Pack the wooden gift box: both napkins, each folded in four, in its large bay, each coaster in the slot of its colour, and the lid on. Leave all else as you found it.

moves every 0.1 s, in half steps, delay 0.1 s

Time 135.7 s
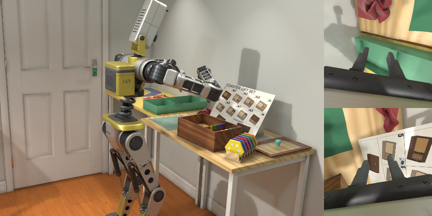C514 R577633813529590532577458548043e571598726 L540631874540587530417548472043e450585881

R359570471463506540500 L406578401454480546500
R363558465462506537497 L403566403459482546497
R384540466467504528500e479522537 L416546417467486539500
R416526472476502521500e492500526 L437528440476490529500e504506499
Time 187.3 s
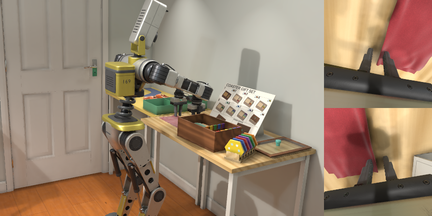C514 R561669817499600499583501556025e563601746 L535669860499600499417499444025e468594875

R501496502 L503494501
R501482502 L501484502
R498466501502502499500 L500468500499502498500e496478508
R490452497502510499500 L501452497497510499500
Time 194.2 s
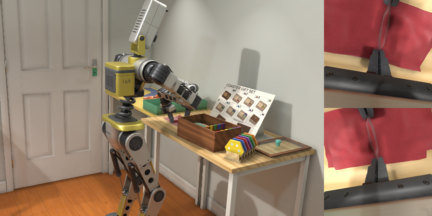C514 R525670823531593520552501414003e549616752 L547670836482598489449500586002e490597861

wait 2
R502506499
hold
R502504499 L499504498
R502490499 L499492498
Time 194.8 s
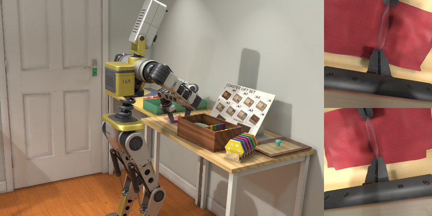C514 R525670822531593520552501414003e549616752 L547670836482598489449500586002e490597860

R502470499 L500472500
R503436497497502503500 L503436497
R504410492494502508500 L506408492
R506398492493500509500e525454512 L507396491
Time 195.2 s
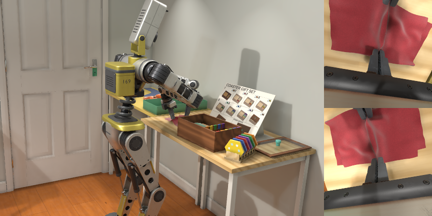C514 R526660822530594518551500414003e550614753 L548661835482598489449500586002e490594862

R507394491493498509500e535430515 L507394491
R509392484494494508500e544406510 L507392489499494503500
R514394474493486511500e552390492 L507392485499486503500
R523396458493470509500e560376466 L507396478500470500500
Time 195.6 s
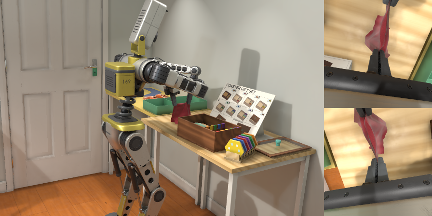C514 R528635818522597514555500417003e560594754 L549635832482598488445500583002e492581864

R533398442493456509500e562384436 L507398472500454500500
R541402429494444506500e553416416 L505402466501444502500e505452496
R548410424497438503500 L506410458501438502500e506454494
R556428417498438501500 L509430446501438502500e506462492
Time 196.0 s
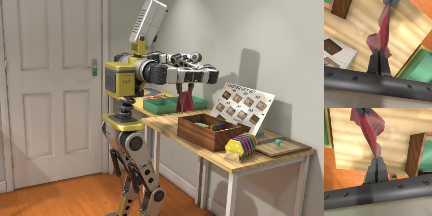C514 R536614804512598517582500443003e572576738 L551614825488598483417500556002e492571863

R561450409498440501500 L511450435500440500500
R568472402498440501500 L517472422500442500500
R571492399498442501500 L520492411498442501500
R573500398500442500500 L522498405498442501500
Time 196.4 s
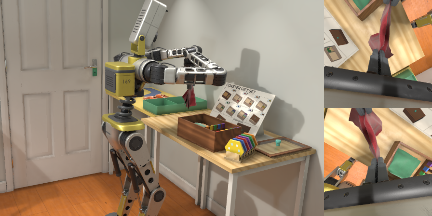C514 R550606784503598520599500484003e576576710 L554607809496598479401499516002e497567859

R573502398500444500500 L521500402500442500500
R573500400498444501500 L522500399500442500500e539482448
R573500405497442499500 L521500397500444500500e539480442
R572500409499442498500 L523500395500444500500e538480434
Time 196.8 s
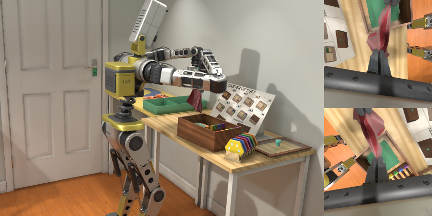C514 R566606763495598520597500525003e570578684 L559607788505598480403499474002e505564848

R567502413500446500500 L523500397500444500500e536482428
R554500430500456500500 L519500415500454500500e530486434
R537500453497468499500 L513498440500468500500e519490451
R518500479497482499500 L507500470498484501500e510494473
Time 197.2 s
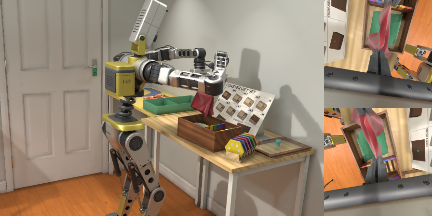C514 R577606748488598517584500555003e565578674 L563607769511598483417499444002e511561834

R506500494
hold
hold
hold
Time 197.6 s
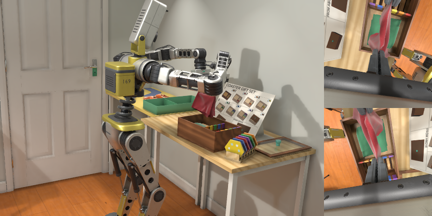C514 R578606747488598516582501557003e565578673 L563607768511598482418499442002e512561833

hold
hold
hold
hold
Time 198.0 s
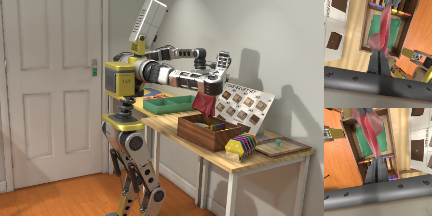C514 R578606747488598516582501557003e565578673 L563607768511598482418499443002e512561834

hold
hold
hold
hold
hold
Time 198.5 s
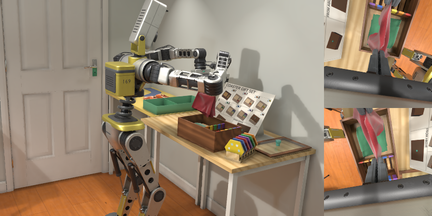C514 R578606747488598516582501557003e565578674 L563607768511598482418499443002e512561834

hold
R500502500 L500502500
R501514502 L501514502
R501530504 L501530504
R504548505 L504548505
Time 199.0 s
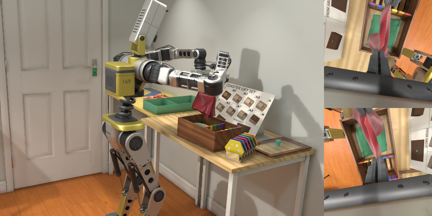C514 R578607747488598516582500557003e565578673 L563608768511598482418499443002e512561834

R509558507 L507558508
R520554516 L519554519
R531544523 L531544523
R529536522 L529536522
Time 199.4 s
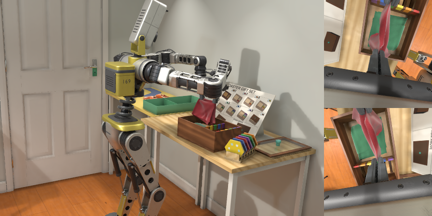C514 R581619750488598516582501557003e565583675 L566620771511598482418499443002e512569835

R517532511 L517532511
R491530493 L489530493
R465534474 L464534475
R452542466 L452542466
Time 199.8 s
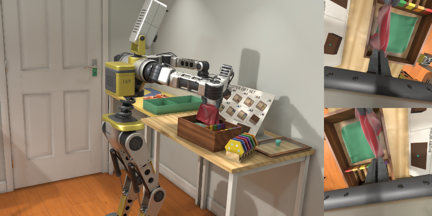C514 R583626751488598516582501557003e565584676 L568626773511598482418498443002e512572835

R450548465 L450548465e501512502
R450552465 L450552465
R448554465 L450552465
R450554465 L448554465500500500500
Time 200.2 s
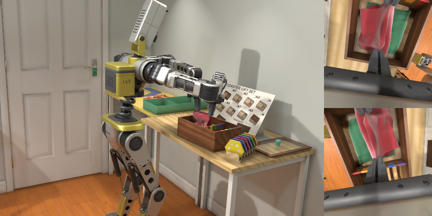C514 R571637743488598516582500557003e557584664 L556637764511598482418499442002e512576835

R450554467 L450554467
R457552468 L455552469
R465546474500500500506 L464546475500500500506
R478530484 L480530484
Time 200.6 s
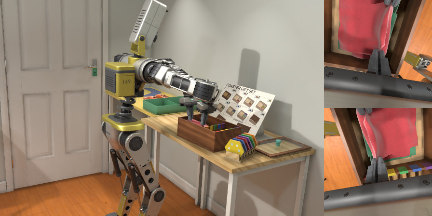C514 R562647737488598516582500557003e552582659 L547647758511598483418499442002e513581833

R492516494500500500515 L491516493500500500511
R500504500 L500504500
R505498502 L504498505
hold
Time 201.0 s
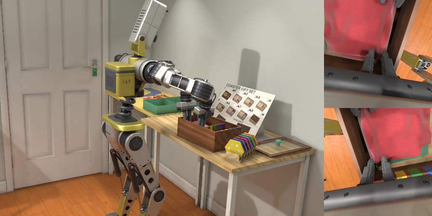C514 R560651735488598516582500557018e550582657 L545652756511598483418499442018e513583832

L503498501
hold
hold
hold
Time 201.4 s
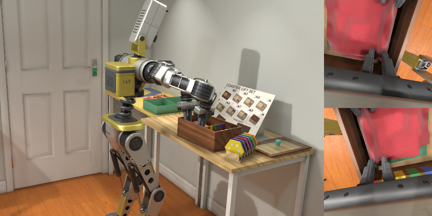C514 R560651735488598516582500557018e550582657 L545651756511598483418499442018e513583832

R503484503 L503480503
R506464506 L507458508e501472504
R513440508 L512436515e498462513
R520428504e503492501 L510426524e493458523
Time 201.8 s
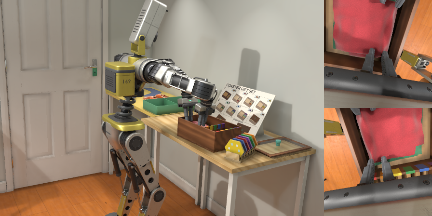C514 R562644736488598516582500557018e551580658 L547643758511598483418499442018e513578833

R534438477e489480487 L498434556497500499500e477464557
R550454449 L482452587
R564470427500498500500 L470464608495500498500
R572482414497496499500 L467470611495500498500
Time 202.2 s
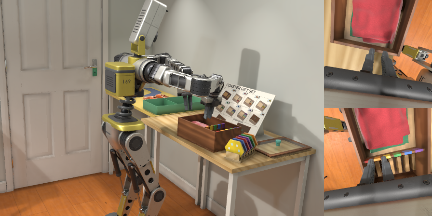C514 R572633727488598516582500557018e546575653 L544632774513597480418499442018e505572850

R573492407497492497500 L473478594495500498500
R575498404494486494503 L479486569
R575506404490480491500 L489494536
R576512403487476488500 L498498511
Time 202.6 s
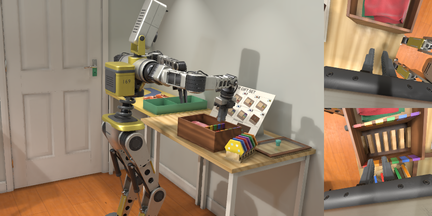C514 R588632707491599511576500565021e541572650 L539628790514596478418499442018e493572863

R576516403485474486500
R573516407485474486500 L500500500
R561512426488478489500
R543508447491484493500
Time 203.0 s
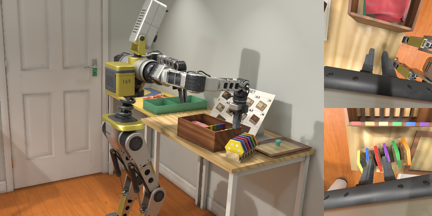C514 R602635688498600501563500577021e542572651 L539628790514597478418499442018e493572863

R522506473
R507502491
R502500499499498498500
hold
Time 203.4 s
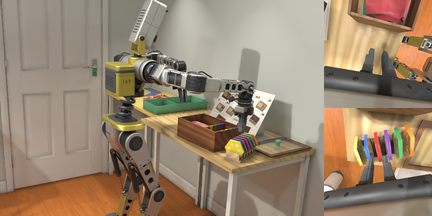C514 R605636685500600499560501580021e542572651 L539628790514597478418499442018e493572863

hold
R498514501500502500500
R496528501500504500500
R497540503500504500500
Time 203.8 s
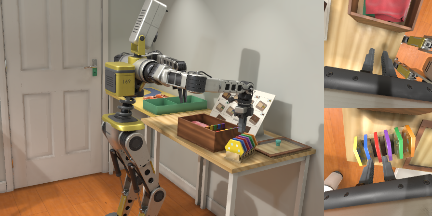C514 R605638685500600499561501580021e542572651 L539628790514597478418499442018e493572863

R499546503
R500544500
R499536498
R498520501
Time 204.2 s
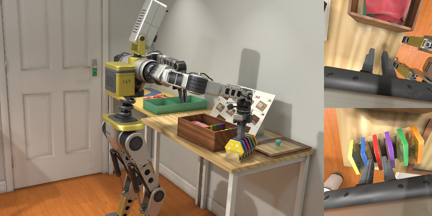C514 R605647685500600499562501579021e543574651 L539628790514597478418499442018e493572863

hold
R500500500
R500500500500500500493
hold
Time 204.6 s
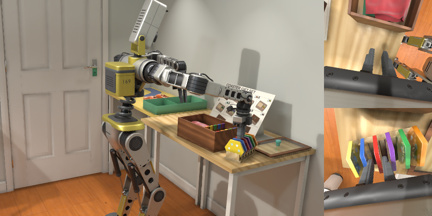C514 R605648685500600499562501579021e544574652 L539628790514597478418499442018e493572863

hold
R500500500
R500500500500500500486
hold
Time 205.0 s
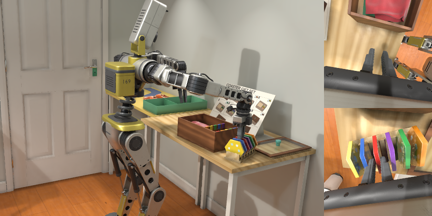C514 R605648685500600499562501579009e544574652 L539628790514597478418499442018e493572863

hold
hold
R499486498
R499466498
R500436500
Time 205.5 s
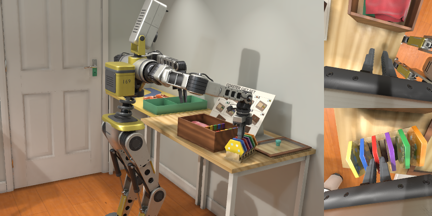C514 R605647685500600499562500579009e543573651 L539628790514597478418499442018e493572863

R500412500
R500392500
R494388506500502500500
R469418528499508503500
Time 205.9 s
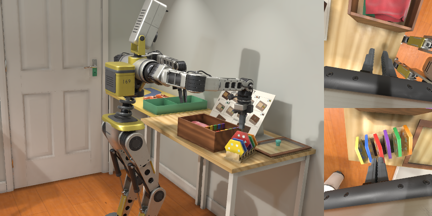C514 R605630685500600499562500579000e542571650 L539628790514597478418499442018e493572863

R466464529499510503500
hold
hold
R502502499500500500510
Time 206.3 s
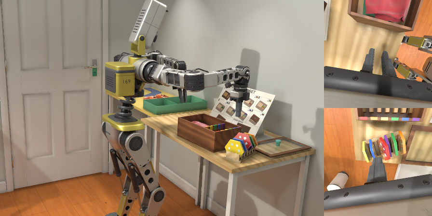C514 R600619689500600498565501576000e540570650 L539628790514597478418499442018e493572863

R507512502500498500507
R514528504500498500515
R522550503500496500500
R531562504502494499510
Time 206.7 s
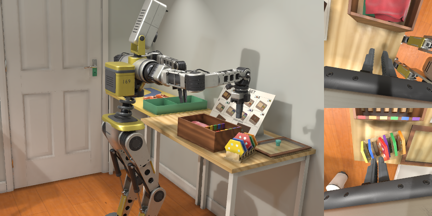C514 R601622689500600499565501576015e541571650 L539628790514597478418499442018e493572863

R534568505
R532566506502496499500
R520556504
R509544501
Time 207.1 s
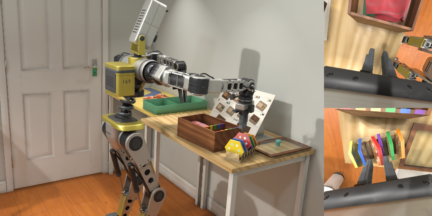C514 R608636690499600500562500578025e546576654 L539628790514597478418499442018e493572863

R503534501
R500528500
R496516495
R492506490500498500497
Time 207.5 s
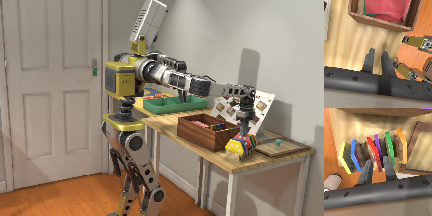C514 R609644690500600500562500579025e548577655 L539628790514597478418499442018e493572863

R489500487
R488500485500500500500
R488500483
R488500483
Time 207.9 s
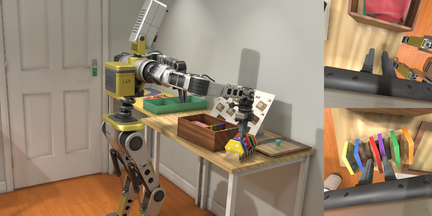C514 R607645688500600500561500579022e546576653 L539628790514597478418499442018e493572863

R489500487
R493500492
R496500495
hold
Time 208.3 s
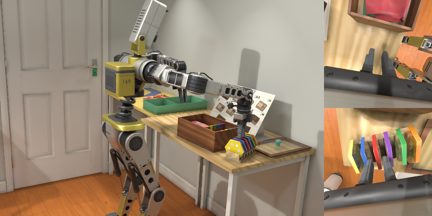C514 R605645685500600500561500579022e543573651 L539628790514597478418499442018e493572863

hold
hold
hold
R501506502
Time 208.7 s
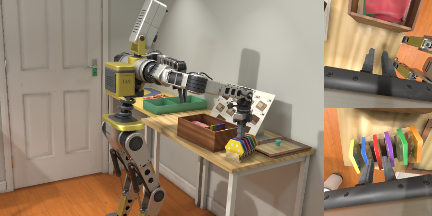C514 R605645685500600500561500579022e543573651 L539628790514597478418499442018e493572863

R501512502
R503522501
R503524503
R501516504
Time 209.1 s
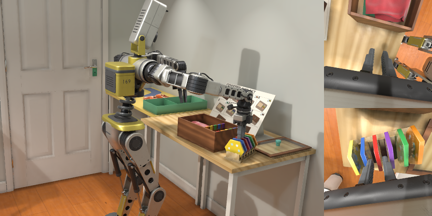C514 R605648685500600500561500579022e544575652 L539628790514597478418499442018e493572863

R500506500
hold
R500500500500502500492
hold
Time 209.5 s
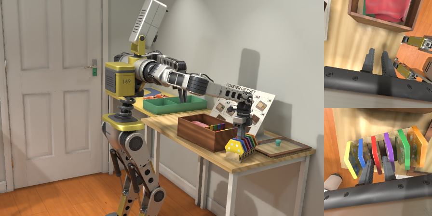C514 R605649685500600500561500579022e544575652 L539628790514597478418499442018e493572863

R500500500500500500500
hold
R500500500
R500500500500500500486
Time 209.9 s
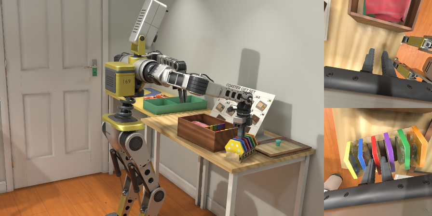C514 R605649685500600500562500579014e544575652 L539628790514597478418499442018e493572863

hold
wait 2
R500486500
R500466500
R500436500
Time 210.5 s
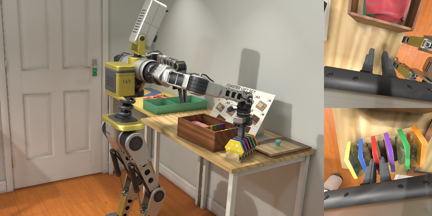C514 R605649685500600500562500579009e544575652 L539628790514597478418499442018e493572863

R500412500
R500392500
R495386504
R469418528499508503500
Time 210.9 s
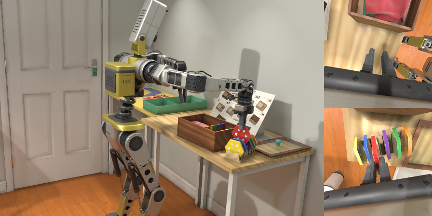C514 R605628685500600500562500579009e542571650 L539628790514597478418499442018e493572863

R439458551497516503500
R416488569497520503500
R406502577498524505500
R401508581496524506500
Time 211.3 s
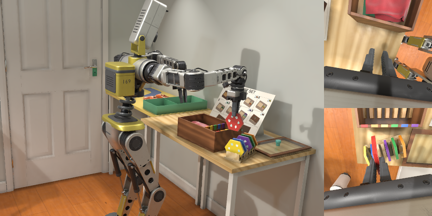C514 R592619697499600498570502571009e539569649 L539628790514597478418499442018e493572863

R404508578498524505500
R422508563498520505500
R444506545499514504500
R471504525
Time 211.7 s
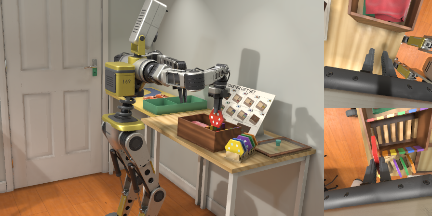C514 R575621710496600496580506560009e541570650 L539628790514597478418499442018e493572863

R491502510501502502500
hold
hold
R498522501
